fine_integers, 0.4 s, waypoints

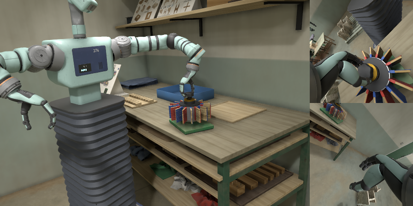R 440 -421 1068, 0 1 -100, 71 70 0, 52, tips 13 7 105, 17 72 105, 4 72 105. L 439 311 997, 7 24 -97, 24 94 25, 37, tips 13 -13 104, 18 -64 105, 3 -62 105. Base. Camera 1140 -655 1286, -67 69 -27, 73 68 -8
43988,-42056,106807,-12105,-28957,-84,5230,1266,705,10469,1741,7217,10533,383,7172,10517,43933,31090,99654,3865,30535,3912,3737,1291,-1320,10429,1751,-6391,10518,305,-6243,10544,0,0,0

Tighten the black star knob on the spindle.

43949,-42036,106824,-12109,-28968,-82,5272,1279,672,10469,1736,7248,10530,382,7176,10512,43756,31326,99645,15100,25792,3386,2248,1435,-3166,10037,1720,-4932,10207,380,-5367,10319,-11,4,2
